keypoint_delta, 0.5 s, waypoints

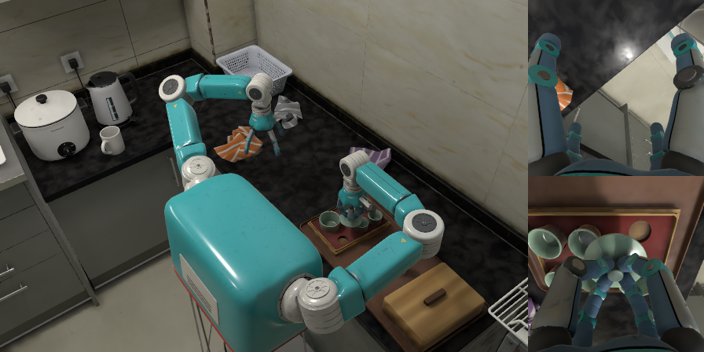R 196 1152 1014, 0 100 0, -97 0 25, 10, tips 0 -12 122, 11 0 123, 0 12 123, -12 0 123. L -69 1017 1233, 0 100 1, 59 1 -81, 126, tips 0 73 123, 73 0 123, 0 -73 123, -73 0 123. Base. Camera 1259, -5 69 72, 100 7 0

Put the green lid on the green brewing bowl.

R445501529490499502510499497t500510495i483500490m500484491r516500491 L500500500
